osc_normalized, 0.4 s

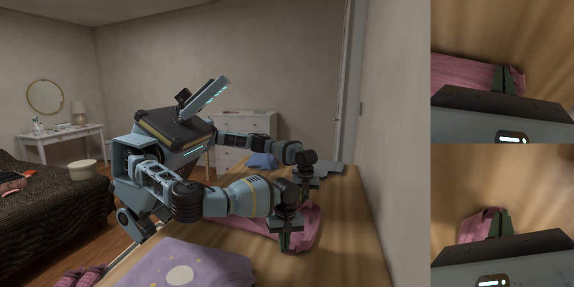R 619 -188 794, 1 0 -100, -89 -46 -1, 4. L 650 164 801, 1 1 -100, 100 9 1, 2. Base. Camera 728 -905 1333, -43 87 -24, 90 43 -4

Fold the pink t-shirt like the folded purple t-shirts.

[0.004, -0.004, 0.031, 0.002, -0.007, 0.027, 0.88, 0.004, 0.014, 0.038, 0.000, -0.004, -0.042, 0.91, 0.000, 0.000, 0.000]
